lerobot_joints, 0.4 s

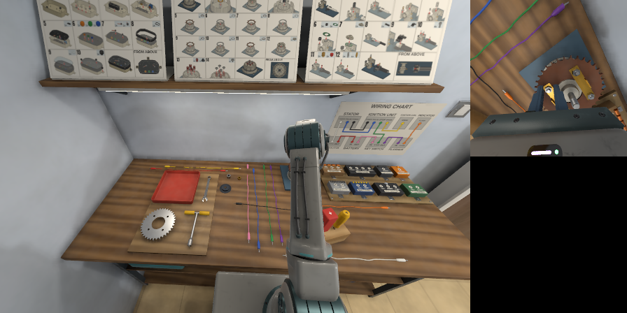R joints 1 54 -25 75 24 57 90, 660 -162 101, -1 0 -100, 86 -51 -1, 20. Torso joints 592. Base. Head 2 41. Camera 8 154 761, 75 3 -66, 4 -100 0
{"j1.pos": 0.8, "j2.pos": 53.6, "j3.pos": -24.9, "j4.pos": 75.4, "j5.pos": 24.0, "j6.pos": 56.6, "j7.pos": 90.3, "grip.pos": 18, "t1.pos": 592.0, "forward.pos": 0.0, "left.pos": 0.0, "turn_left.pos": 0.0, "pan.pos": 2.3, "tilt.pos": 41.2}

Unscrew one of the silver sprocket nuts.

{"j1.pos": 0.8, "j2.pos": 53.7, "j3.pos": -24.7, "j4.pos": 75.5, "j5.pos": 23.9, "j6.pos": 56.2, "j7.pos": 89.9, "grip.pos": 0, "t1.pos": 592.0, "forward.pos": 0.0, "left.pos": 0.0, "turn_left.pos": 0.0, "pan.pos": 2.3, "tilt.pos": 41.2}
